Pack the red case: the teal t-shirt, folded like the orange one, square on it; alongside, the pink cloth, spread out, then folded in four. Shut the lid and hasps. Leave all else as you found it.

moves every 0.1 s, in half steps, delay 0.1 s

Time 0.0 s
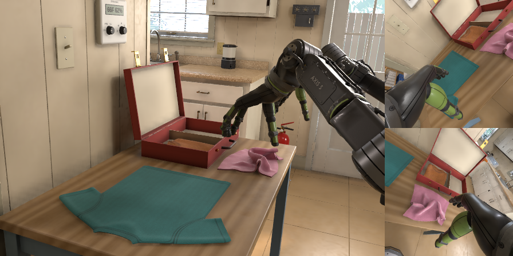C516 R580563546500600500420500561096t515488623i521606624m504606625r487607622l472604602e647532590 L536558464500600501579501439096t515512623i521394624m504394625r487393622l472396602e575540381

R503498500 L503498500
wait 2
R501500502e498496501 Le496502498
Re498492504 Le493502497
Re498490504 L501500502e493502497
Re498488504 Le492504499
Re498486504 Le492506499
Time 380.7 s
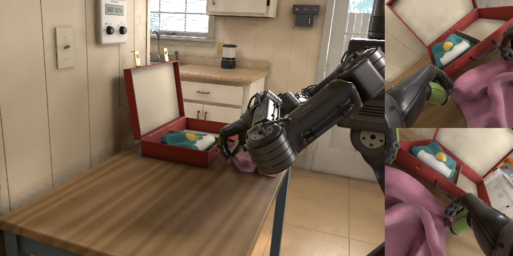C516 R555606579491600496409494541008t516539622i521560624m504564625r487560622l472562609e626566635 L534595537502599511589504454000t516458622i521443624m504442625r488446621l473444609e544560444

R502504499i500493498r500499500l500499500
Rt501510496m500496499r500498500l500498500
hold
R503502500
Ri499493498
Rl500499500
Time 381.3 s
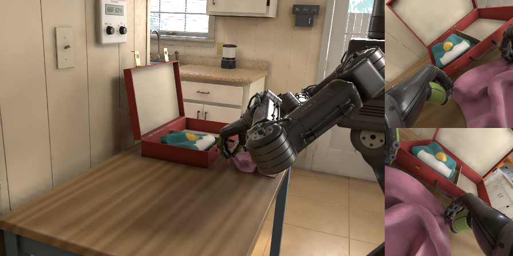C516 R555606579491600496409494541002t516543621i521558624m504562624r487558622l472560609e626566635 L534595537502599511589504454000t516458622i521443624m504442625r488446621l473444609e544560444

Rm500496499r500499500
Ri500492497
Rt501511496
R503504500
hold
Rm500496499l500499500
Rr500499500
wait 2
R503494500 L502490499
R503484500499498498500 L503482498
R502474499i500492498 L506476498500498500500
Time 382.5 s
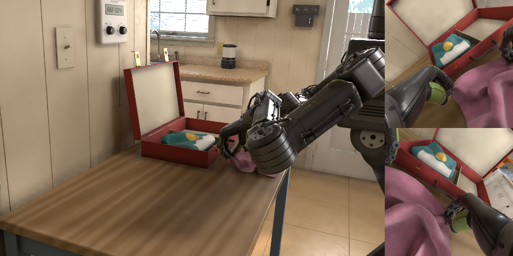C516 R555606579492600496409494541001t516543622i521558624m504561624r487556622l472558609e626566635 L534594537502599511589504454000t516458622i521443624m504442625r488446621l473444609e544559444

R502468499500498500500t501510496m500496499 L506472498
R502462499500496500500 L506468498500498500500
R500458500t501508497i499494498r500499500l500499500 L506466495
R501456502498498501500i499493497m501497499 L508464497500498500500
R502454499497496500500l500498500 L506462498
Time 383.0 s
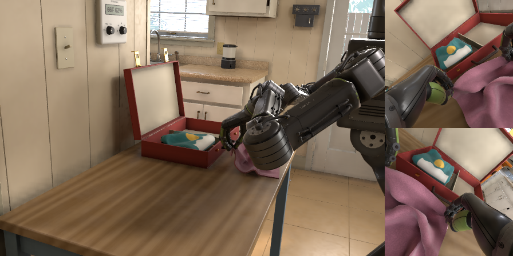C516 R555597579492600495408494539000t515547620i521556624m504559624r487556622l472558609e624563636 L535587536501599511589504455000t516458622i521443624m504442625r488446621l473444609e542557446

R503452500499496498500t502509496m500496499r500499500e483476510 L506458498
R502450499500496500500 L506458495
R502448499m500497499 L506456495498498501500
R502444499t502508497i499492498r500499500 L508454497
R503444500 L506454498500500500500
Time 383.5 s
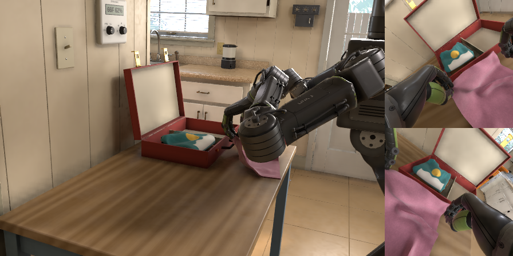C516 R555584579492600494407495536000t515548620i521556624m504556623r487554622l472556609e620558638 L536576535501599511590504456000t516458622i521443624m504442625r488446621l473444609e539554449

R503456498t500494504i500498501m500498502r500495500l501494500 L506462498e487478507
R503476498i501496501r500497500l501497500 L504480499
Rt500497503i500495500m500497501
Rt501499500i500497499m500499500
Rt501509497i499493497m500497499
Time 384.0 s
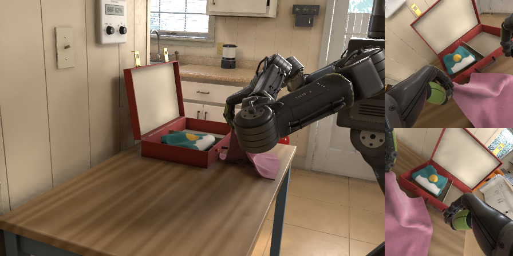C516 R556575579492600494407495536000t514542624i521554626m504554625r487550622l473552609e616555638 L537569535501599511590504456000t516458622i521443624m504442625r488446621l473444609e536550451

Rt502517493i499490496m500495498
R502498499t501507498i500495498m500498499
Rt501502500i500497499m500499500
hold
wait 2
Rt501503499 L499502491500498500500
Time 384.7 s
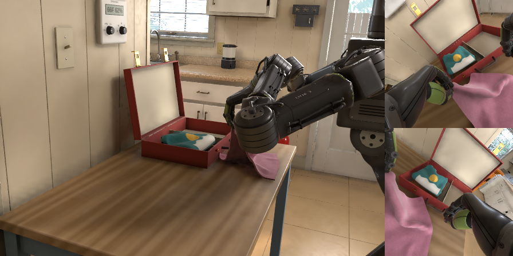C516 R556575579492600494407495536000t514544624i521553626m504552625r487551622l473553609e616555638 L537569535501599511590504456000t516458622i521443624m504442625r488446621l473444609e536550451

L495508484
L491512477498496501500
L488514474498494501500
L488520469498494501500
L487522468498492501500
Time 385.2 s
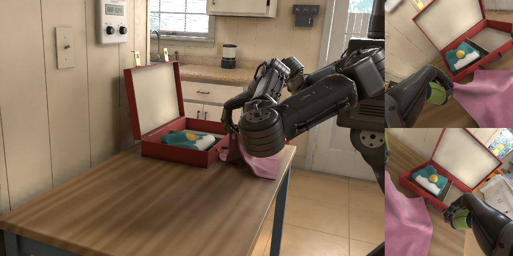C516 R556575579492600494407495536000t514544624i521553626m504552625r487551622l473553609e616555638 L535573530500599510591504460000t516458622i521443624m504442625r488446621l473444609e538550445

L487524468498490501500
L487524468497490500500
L487526468497490500500
L488526469497488502500
L490526473497488502500
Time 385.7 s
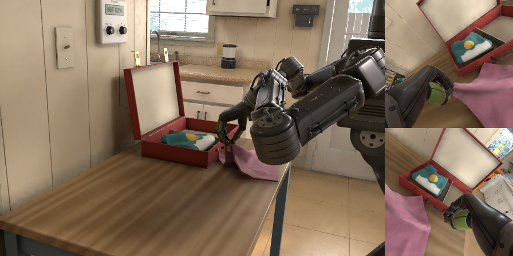C516 R556575579492600494407495536000t514544624i521553626m504552625r487551622l473553609e616555638 L530580521499600508595503468000t516458622i521443624m504442625r488446621l473444609e543551435

L491522477497490500500
L493518480497492500500
Rt501502499 L495514484498494501500
L499508491
hold
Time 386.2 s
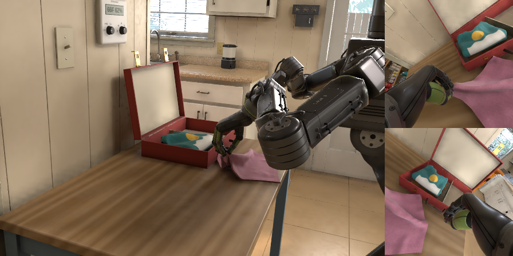C516 R556575579492600494407495536000t514544624i521553626m504552625r487551622l473553609e616555638 L528586515498600506597503476000t516458622i521443624m504442625r488446621l473444609e547551431

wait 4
L502498503
hold
hold
hold
B500502500
B500510500
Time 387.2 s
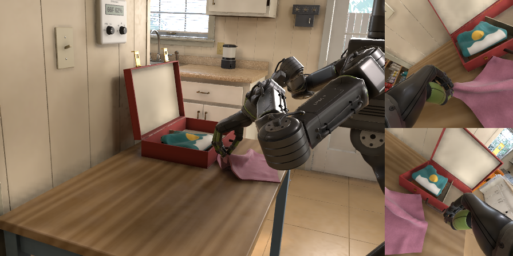C516 R556575579492600494407495536000t514543624i521553626m504552625r487551622l473553609e616555638 L527586516498600506597503475000t516458622i521443624m504442625r488446621l473444609e547551431

B500520500
B500531500
B500540501
B500548501
B500553501
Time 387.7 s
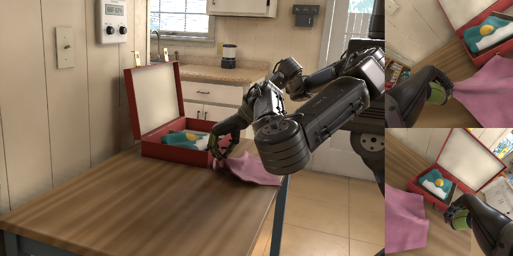C516 R551575568492600494407495536000t514543624i521553626m504552625r487551622l473553609e610555626 L523586504498600505597503476000t516458622i521443624m504442625r488446621l473444609e542551418

R503498500 B500557501
B499558501
B499559500
B500557500
B500552501
